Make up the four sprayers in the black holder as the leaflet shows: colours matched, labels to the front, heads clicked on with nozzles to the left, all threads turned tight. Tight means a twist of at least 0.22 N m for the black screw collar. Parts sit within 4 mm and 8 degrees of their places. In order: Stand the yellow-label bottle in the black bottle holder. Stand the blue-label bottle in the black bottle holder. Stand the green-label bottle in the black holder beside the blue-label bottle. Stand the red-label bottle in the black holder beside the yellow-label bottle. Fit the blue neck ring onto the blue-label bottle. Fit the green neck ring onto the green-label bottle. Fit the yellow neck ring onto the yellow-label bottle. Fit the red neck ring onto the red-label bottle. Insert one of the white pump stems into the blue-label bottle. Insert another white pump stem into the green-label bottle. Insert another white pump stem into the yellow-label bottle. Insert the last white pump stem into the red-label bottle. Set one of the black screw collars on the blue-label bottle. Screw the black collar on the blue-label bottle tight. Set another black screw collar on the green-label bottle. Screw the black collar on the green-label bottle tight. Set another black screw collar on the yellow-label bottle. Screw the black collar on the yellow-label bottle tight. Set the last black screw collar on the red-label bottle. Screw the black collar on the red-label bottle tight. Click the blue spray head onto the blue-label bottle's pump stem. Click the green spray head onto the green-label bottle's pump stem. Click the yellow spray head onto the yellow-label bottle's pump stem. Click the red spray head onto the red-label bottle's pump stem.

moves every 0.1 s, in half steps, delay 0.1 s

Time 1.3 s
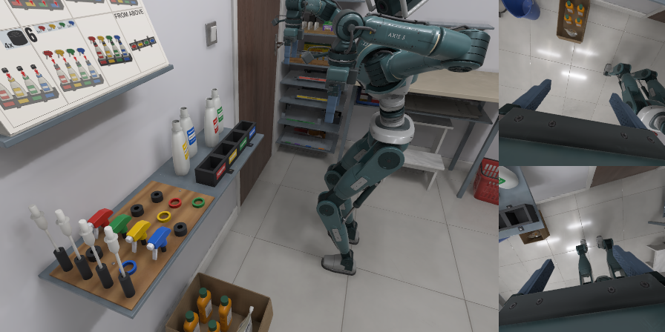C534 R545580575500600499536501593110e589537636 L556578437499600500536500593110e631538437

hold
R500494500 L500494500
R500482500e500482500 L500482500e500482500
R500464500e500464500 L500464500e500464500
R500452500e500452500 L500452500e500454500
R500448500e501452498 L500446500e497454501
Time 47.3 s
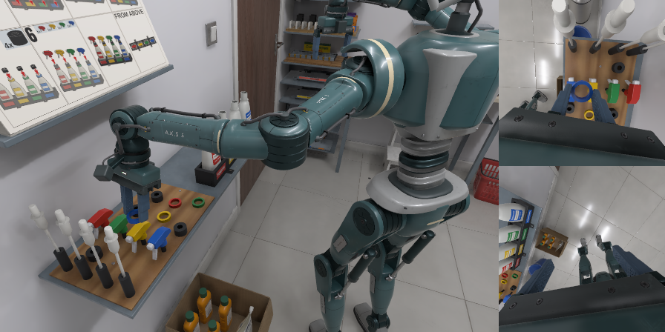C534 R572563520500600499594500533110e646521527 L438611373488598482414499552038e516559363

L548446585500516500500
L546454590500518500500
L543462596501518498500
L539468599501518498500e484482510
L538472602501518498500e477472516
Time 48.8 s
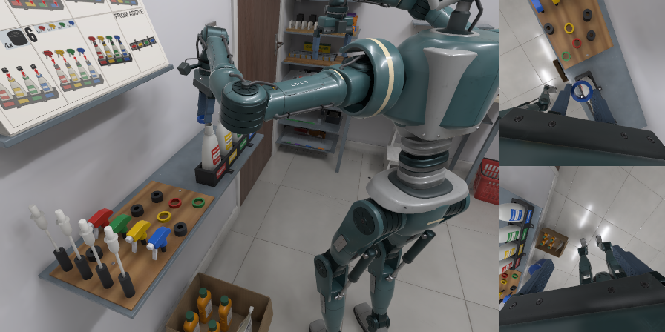C534 R572563520500600499594500533110e646520527 L468589451482598489450500586038e498552384

L534488605500520500500
L533488607502518501500
L533490607502518501500
L533492607502518501500
L533492607500518500500
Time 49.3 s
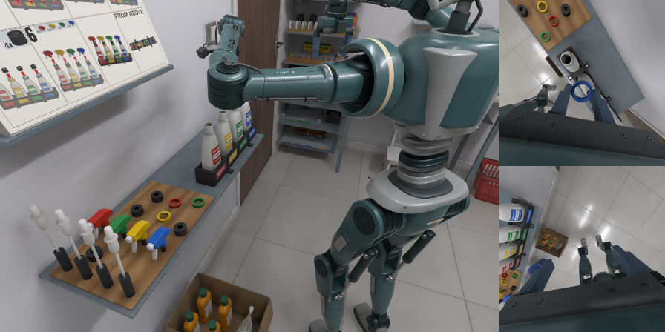C534 R572563520500600500594500533110e646520527 L478586479480598493465500594038e489550407

L533492607500518500500
L534492605502518501500
L534492605502516501500e508486599
L533494607502516501500e514484595
L533494607502516501500
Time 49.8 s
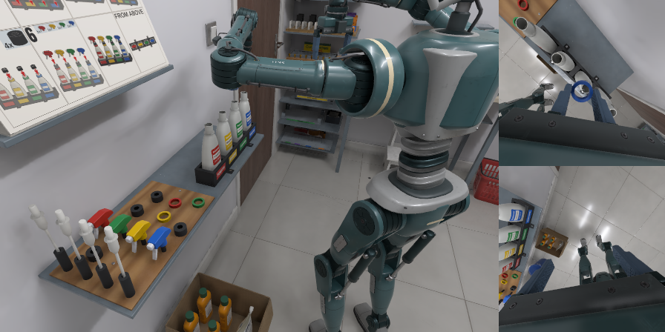C534 R572563520500600499594500533110e646521527 L487585506479598496480500598038e488548433

L532498604500514500500
L529500593500512500500
L524506580502510501500
L515514552502508501500
L508518526
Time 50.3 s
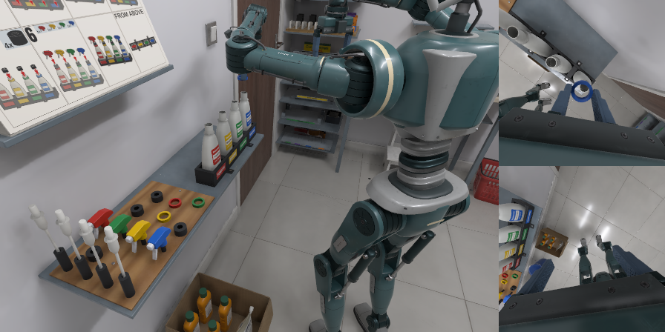C534 R572563521500600499594501533110e646521527 L495585531479598498491500600038e495546457

L501514507
L499506502
hold
hold
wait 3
L503518499
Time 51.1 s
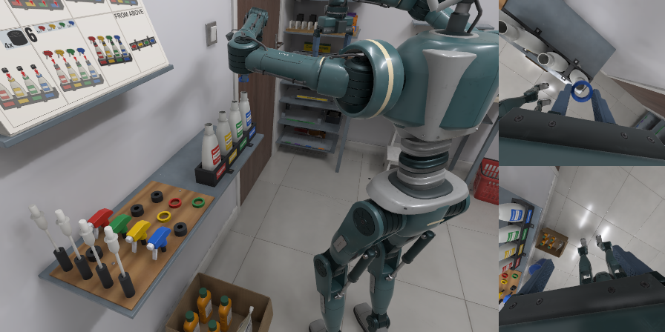C534 R572563520500600499594501533110e646521527 L496587532479598499492500600038e497547460

L504536500
L503548499
L503550499500502500500
L501542498
L500528500e499506497
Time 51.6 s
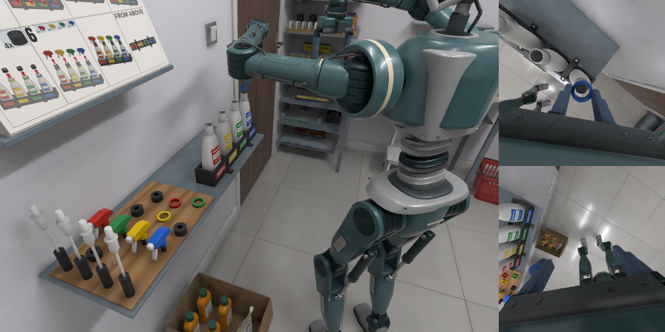C534 R572563520500600499594501533110e646521527 L497597532479598499493500600038e496551459

L500514500e499500497
Le500498500
hold
hold
L500500500
L500494500
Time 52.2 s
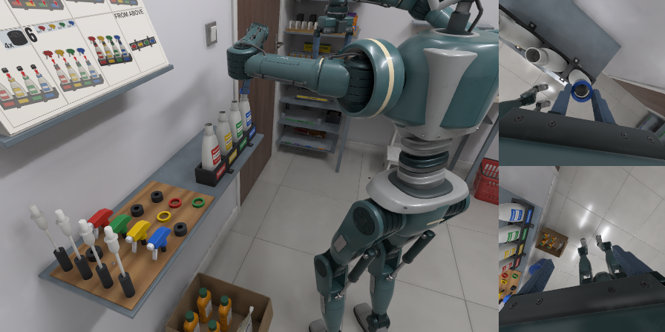C534 R572563520500600499594501533110e646521527 L496599532479598499493500600038e496551459

L500492500
hold
hold
hold
L500508500
L500514500
